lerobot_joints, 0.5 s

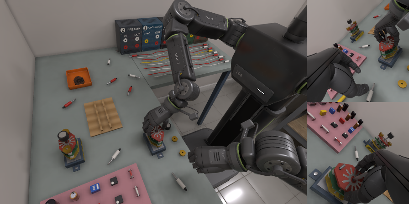R joints 106 14 -121 100 60 -62 99, 548 -2 98, 1 -2 -100, 100 0 1, 48, tips 13 8 105, 18 68 105, 4 69 105, -10 63 102, -23 64 92. L joints 65 61 -58 117 77 -64 32, 498 171 172, -10 -22 -97, -91 42 -1, 16, tips 13 -20 105, 13 -59 106, 5 -36 62, -8 -34 55, -18 -32 50. Torso joints 696. Base. Camera 738 275 619, -34 -59 -73, -91 41 9
{"right_j1.pos": 106.4, "right_j2.pos": 14.0, "right_j3.pos": -120.8, "right_j4.pos": 99.8, "right_j5.pos": 59.9, "right_j6.pos": -61.9, "right_j7.pos": 98.6, "right_grip.pos": 59, "right_thumb_x.pos": 12.7, "right_thumb_y.pos": 8.2, "right_thumb_z.pos": 104.6, "right_index_x.pos": 17.7, "right_index_y.pos": 68.1, "right_index_z.pos": 105.4, "right_middle_x.pos": 3.7, "right_middle_y.pos": 68.5, "right_middle_z.pos": 105.4, "right_ring_x.pos": -10.4, "right_ring_y.pos": 63.3, "right_ring_z.pos": 101.9, "right_little_x.pos": -23.4, "right_little_y.pos": 64.0, "right_little_z.pos": 91.5, "left_j1.pos": 64.8, "left_j2.pos": 60.9, "left_j3.pos": -58.4, "left_j4.pos": 116.8, "left_j5.pos": 76.9, "left_j6.pos": -64.3, "left_j7.pos": 32.1, "left_grip.pos": 19, "left_thumb_x.pos": 12.6, "left_thumb_y.pos": -19.6, "left_thumb_z.pos": 104.5, "left_index_x.pos": 12.6, "left_index_y.pos": -59.3, "left_index_z.pos": 105.8, "left_middle_x.pos": 5.1, "left_middle_y.pos": -36.5, "left_middle_z.pos": 62.5, "left_ring_x.pos": -8.1, "left_ring_y.pos": -33.6, "left_ring_z.pos": 55.2, "left_little_x.pos": -18.0, "left_little_y.pos": -32.4, "left_little_z.pos": 49.9, "t1.pos": 695.9, "forward.pos": 0.0, "left.pos": 0.0, "turn_left.pos": 0.0}

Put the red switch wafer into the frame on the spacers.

{"right_j1.pos": 106.5, "right_j2.pos": 14.0, "right_j3.pos": -120.6, "right_j4.pos": 99.7, "right_j5.pos": 60.1, "right_j6.pos": -62.0, "right_j7.pos": 98.4, "right_grip.pos": 65, "right_thumb_x.pos": 12.8, "right_thumb_y.pos": 5.7, "right_thumb_z.pos": 104.5, "right_index_x.pos": 17.9, "right_index_y.pos": 70.9, "right_index_z.pos": 105.3, "right_middle_x.pos": 3.7, "right_middle_y.pos": 71.1, "right_middle_z.pos": 105.4, "right_ring_x.pos": -10.7, "right_ring_y.pos": 65.4, "right_ring_z.pos": 102.2, "right_little_x.pos": -23.4, "right_little_y.pos": 67.1, "right_little_z.pos": 91.5, "left_j1.pos": 65.0, "left_j2.pos": 60.9, "left_j3.pos": -58.2, "left_j4.pos": 116.7, "left_j5.pos": 77.2, "left_j6.pos": -64.6, "left_j7.pos": 32.0, "left_grip.pos": 30, "left_thumb_x.pos": 12.6, "left_thumb_y.pos": -13.6, "left_thumb_z.pos": 104.5, "left_index_x.pos": 12.6, "left_index_y.pos": -64.3, "left_index_z.pos": 105.8, "left_middle_x.pos": 4.7, "left_middle_y.pos": -36.8, "left_middle_z.pos": 62.3, "left_ring_x.pos": -8.2, "left_ring_y.pos": -33.6, "left_ring_z.pos": 55.2, "left_little_x.pos": -17.4, "left_little_y.pos": -32.1, "left_little_z.pos": 49.3, "t1.pos": 695.8, "forward.pos": 0.0, "left.pos": 0.0, "turn_left.pos": 0.0}
